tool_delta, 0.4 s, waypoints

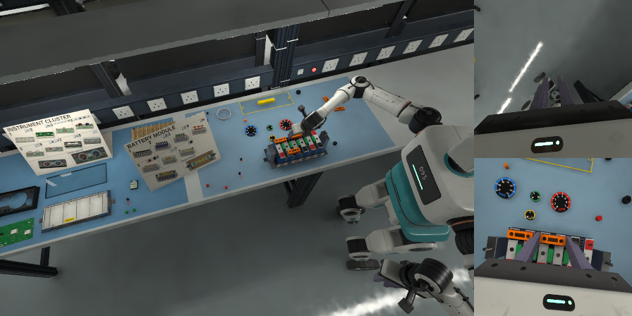R 289 1129 768, -10 93 35, 96 0 27, 65. L 457 940 45, 0 100 0, -88 0 48, 22. Base. Camera 2004, -3 87 48, 100 3 0

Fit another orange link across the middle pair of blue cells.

R495500512500500500489 L500500500 B500500500
